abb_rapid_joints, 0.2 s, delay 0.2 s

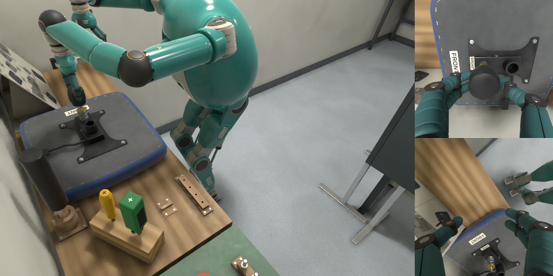R joints 86 63 -38 119 97 -112 -78, 418 -188 990, 0 0 -100, -89 46 0, 75, tips 0 -47 145, 12 46 147, -12 46 146. L joints 105 45 -63 87 -89 100 159, 531 72 965, 0 0 -100, -6 100 0, 44, tips 0 32 146, 12 -28 147, -12 -28 147. Torso joints 425. Base. Camera 552 987 1523, -38 -63 -68, -87 49 4
T_ROB_R: MoveAbsJ [86.5,63.2,-38.2,119.1,97.0,-112.3,-77.8], vmax, fine, tool0;
T_ROB_R: g_MoveTo 75.2;
T_ROB_R: Set_thumb [0.0,-46.7,145.3];
T_ROB_R: Set_index [11.5,45.6,146.5];
T_ROB_R: Set_middle [-11.5,45.6,146.2];
T_ROB_L: MoveAbsJ [105.4,44.6,-63.0,86.9,-88.8,99.7,158.8], vmax, fine, tool0;
T_ROB_L: g_MoveTo 43.5;
T_ROB_L: Set_thumb [0.0,32.4,145.6];
T_ROB_L: Set_index [11.5,-28.2,146.8];
T_ROB_L: Set_middle [-11.5,-28.3,146.8];
Set_torso [424.8];
Set_base [0.0,0.0,0.0];

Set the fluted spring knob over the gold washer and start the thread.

T_ROB_R: g_MoveTo 75.3;
T_ROB_R: Set_thumb [0.0,-47.3,145.6];
T_ROB_R: Set_index [11.5,45.9,146.6];
T_ROB_R: Set_middle [-11.5,46.1,146.2];
T_ROB_L: MoveAbsJ [104.9,44.1,-63.4,86.4,-89.2,99.3,158.6], vmax, fine, tool0;
T_ROB_L: g_MoveTo 29.0;
T_ROB_L: Set_thumb [0.0,17.2,142.1];
T_ROB_L: Set_index [11.5,-14.9,143.8];
T_ROB_L: Set_middle [-11.5,-14.9,143.8];
Set_base [0.0,-0.1,0.0];
